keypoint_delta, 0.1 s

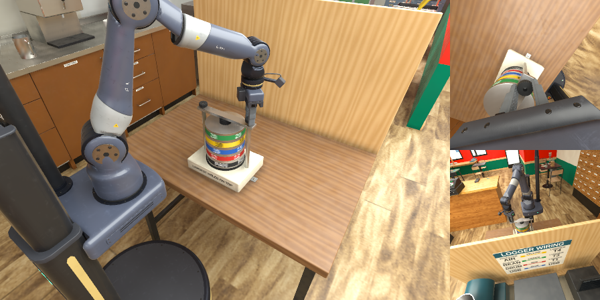R 81 487 758, 0 100 0, 17 0 -99, 31. Base. Camera 758, 0 63 77, 100 1 0

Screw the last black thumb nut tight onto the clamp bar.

R497504498504499469494499530 B500500500
